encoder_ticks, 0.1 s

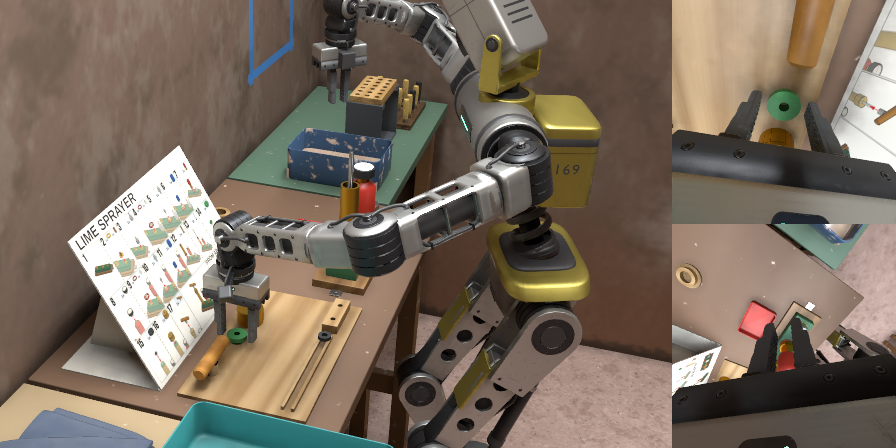R joints 120 78 -95 119 -73 107 109, 333 -335 292, 0 0 -100, -91 -42 0, 18. L joints 77 31 -94 71 83 -76 -72, 531 193 29, 0 0 -100, 92 -38 0, 51. Torso joints 396. Base. Camera 444 1630 1021, -5 -88 -47, -100 4 4
3410,2934,962,3402,1221,3270,3286,18,2925,2405,976,2855,2992,1180,1233,51,396,0,0,2048

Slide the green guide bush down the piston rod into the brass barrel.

3410,2934,962,3401,1221,3270,3286,18,2925,2405,977,2855,2992,1180,1233,32,396,0,0,2048
